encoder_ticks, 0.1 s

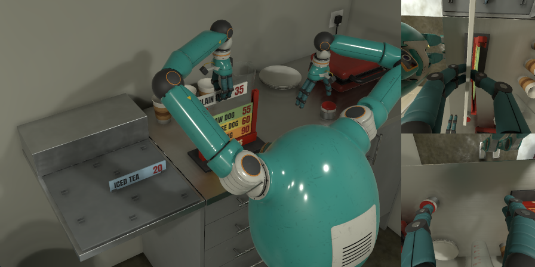R joints 90 102 -53 126 116 -98 -40, 328 -329 187, 0 0 -100, 0 100 0, 126, tips 0 -75 146, 12 74 147, -12 74 147. L joints 134 51 -84 91 -51 99 70, 396 59 290, -7 1 -100, 100 -1 -7, 0, tips 0 10 145, 12 -7 147, -12 -8 146. Torso joints 468. Base. Camera -779 887 1199, 68 -43 -60, -53 -85 0
3070,3204,1443,3478,3365,931,1592,126,0,-75,146,12,74,147,-12,74,147,3572,2632,1094,3085,1466,3170,2839,0,0,10,145,12,-7,147,-12,-8,146,468,0,0,2048

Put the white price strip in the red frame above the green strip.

3069,3203,1442,3478,3365,932,1592,126,0,-75,146,12,74,147,-12,74,147,3573,2616,1097,3078,1468,3165,2849,0,0,-12,133,12,11,137,-12,10,138,468,0,0,2048
